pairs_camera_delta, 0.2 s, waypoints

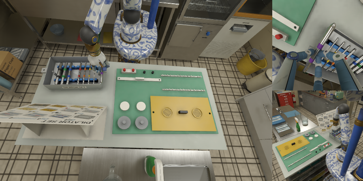R -217 -129 739, -8 41 91, -100 2 -9, 7, tips 0 -19 146, 8 5 143, -4 5 145. Base. Camera 732, 8 -41 -91

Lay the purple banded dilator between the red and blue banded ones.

position x=-52 y=-4 z=-3 rotation rx=-0.1 ry=-0.4 rz=+0.2 grip=-7 thumb thumb_x=+0 thumb_y=+12 thumb_z=-5 index index_x=-9 index_y=-6 index_z=-6 middle middle_x=+12 middle_y=-10 middle_z=-9 | base forward=+0 left=+0 turn_left=+0.0
